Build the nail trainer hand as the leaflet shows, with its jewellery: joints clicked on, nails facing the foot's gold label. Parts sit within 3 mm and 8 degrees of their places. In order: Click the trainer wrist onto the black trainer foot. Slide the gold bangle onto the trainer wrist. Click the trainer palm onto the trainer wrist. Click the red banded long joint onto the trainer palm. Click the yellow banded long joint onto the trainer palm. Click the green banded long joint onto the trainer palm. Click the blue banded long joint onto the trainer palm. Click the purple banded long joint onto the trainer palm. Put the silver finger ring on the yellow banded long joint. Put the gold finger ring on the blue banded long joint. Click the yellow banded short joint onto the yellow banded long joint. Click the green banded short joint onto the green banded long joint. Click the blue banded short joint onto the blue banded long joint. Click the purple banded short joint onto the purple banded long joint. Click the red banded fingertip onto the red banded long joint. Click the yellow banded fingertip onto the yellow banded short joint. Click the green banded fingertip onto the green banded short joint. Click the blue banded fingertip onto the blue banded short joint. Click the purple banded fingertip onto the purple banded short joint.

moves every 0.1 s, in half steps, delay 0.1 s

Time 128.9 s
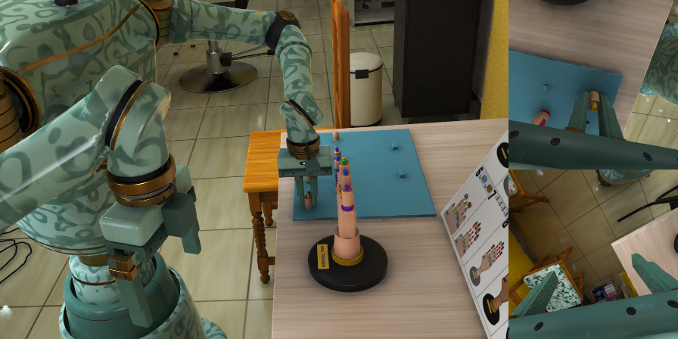C531 R465607366500600500535500594110e399577348 L511676495500600500400500509016e506599563

L501444493
L505428484
L510418472
L516414465500498500500
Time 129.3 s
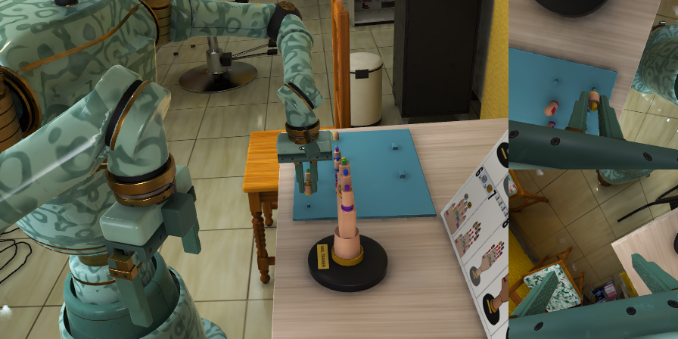C531 R465607366500600500535500594110e399577348 L512664493500600500400500509016e508593563

L517414460
L517418455
L519420450501498502500
L522422446
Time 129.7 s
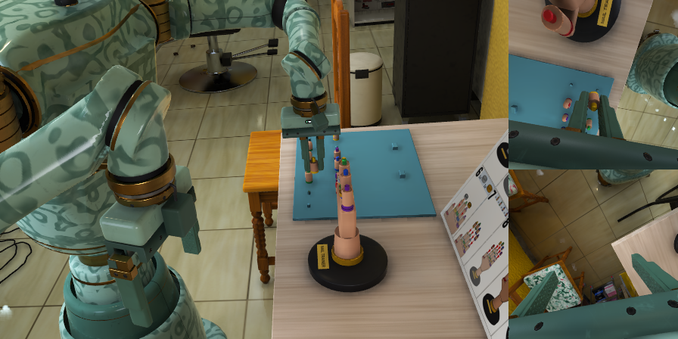C531 R465607366500600500535500594110e399577348 L516645484500600500400500508016e511583556

L523424445
L524426442500498500500
L524432438
L526442437500498500500
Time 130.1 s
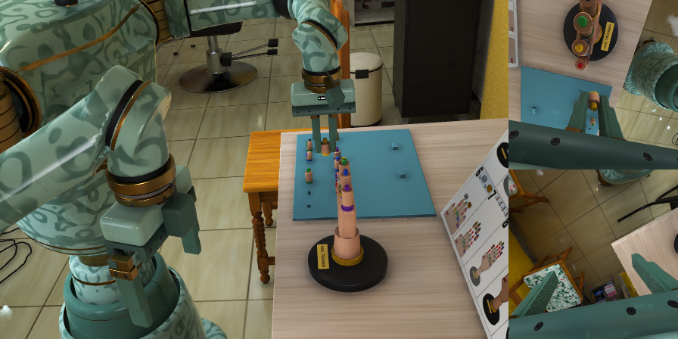C531 R465607366500600500535500594110e399577348 L521629472499600500400498507016e513573543

L523460443
L519476454
L511490474
hold
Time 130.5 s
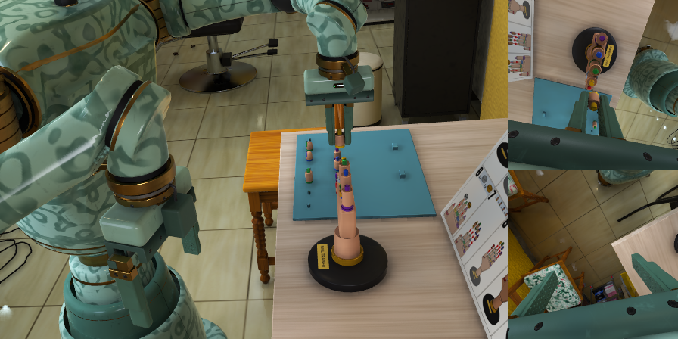C531 R465608366500600500535500594110e399577348 L526619459498600500400498506016e512567529

hold
hold
L500512496e501514493
L500526491e501524493
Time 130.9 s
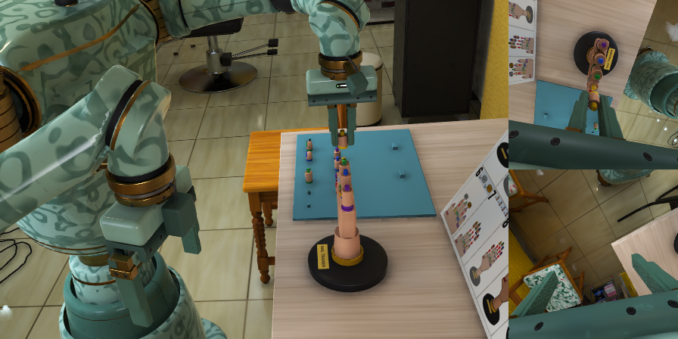C531 R465607366500600500535500594110e399577348 L527619458499600500400499506016e512567528

L502526495
L502518499
L498518501
L498522501
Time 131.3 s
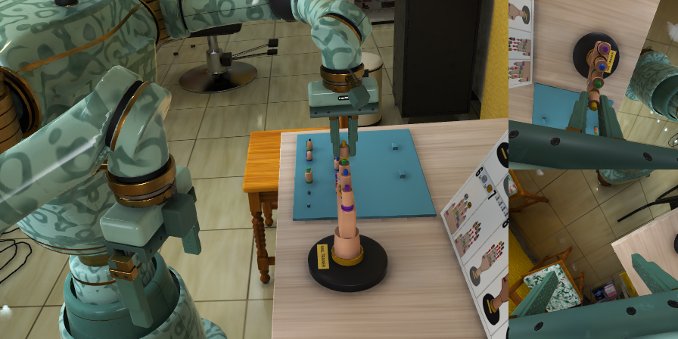C531 R465607366500600500535500594110e399577348 L527624457498600500400498506016e512571527

L500520500
hold
hold
hold
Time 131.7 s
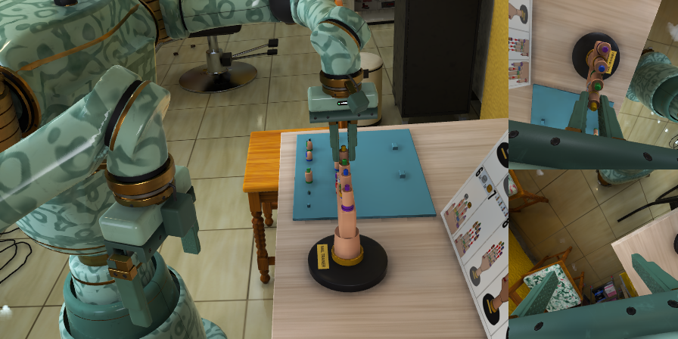C531 R465607366500600500535500594110e399577348 L527626457498600500400499506016e512572527

L501504502
L501500502
hold
L500498500500500500513
hold
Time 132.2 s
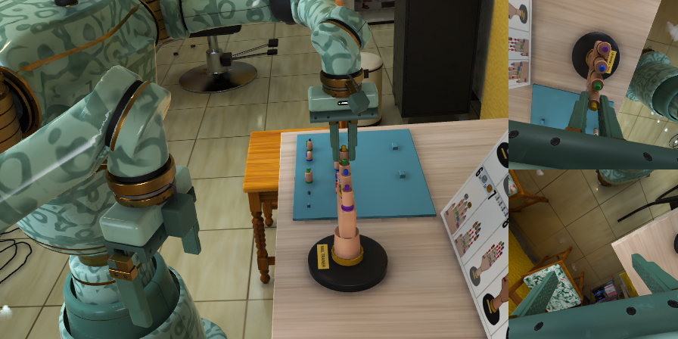C531 R465608366500600500535500594110e399577348 L527626457498600500400498506016e512572527

hold
hold
L499496503
L499474503
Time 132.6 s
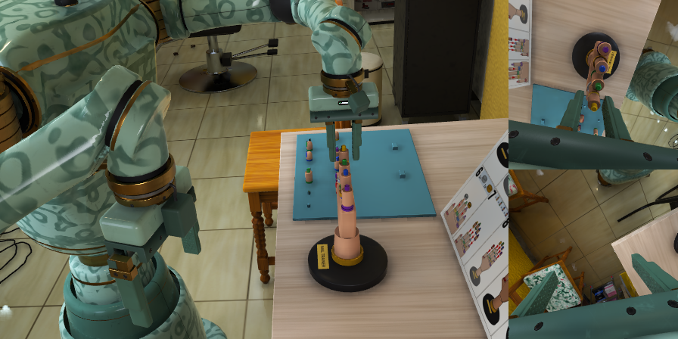C531 R465607366500600500535500594110e399577348 L527626457498600500400498506029e512572527

L498452505
L495446516
L491456531
L487484549
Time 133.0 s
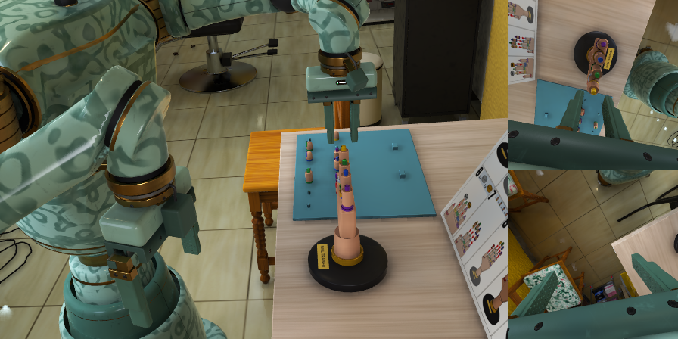C531 R465607366500600500535500594110e399577348 L527617459498600500400498506029e512567528

L486512564500500500505
L484538574
L485556575500502500500
L484566574
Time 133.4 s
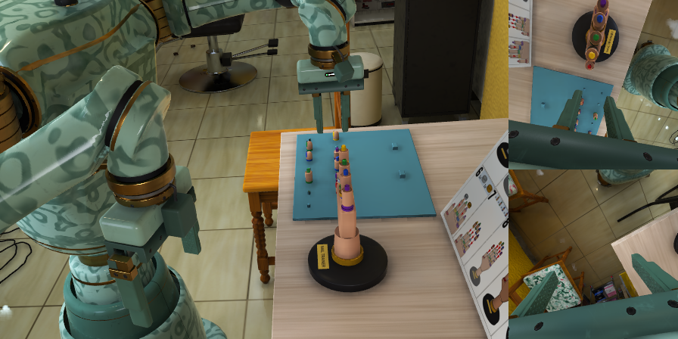C531 R465607366500600500535500594110e399577348 L523621474499600500400499506034e513568542

L485568571
L486570568500502500500
L485570566
L485570566
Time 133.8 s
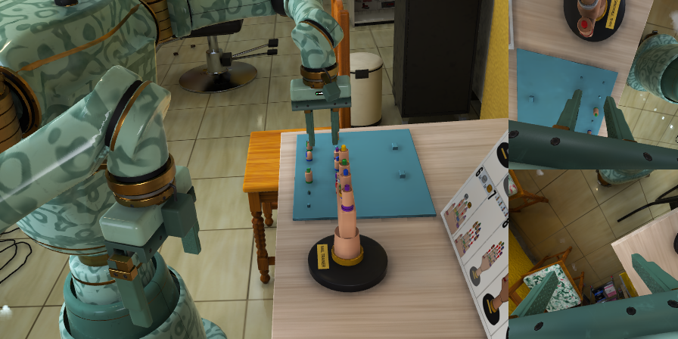C531 R465607366500600500535500594110e399577348 L520636489499600499400499508034e511577558

L485572566502500499500
L485572566
L485570566500502500500
L486568568
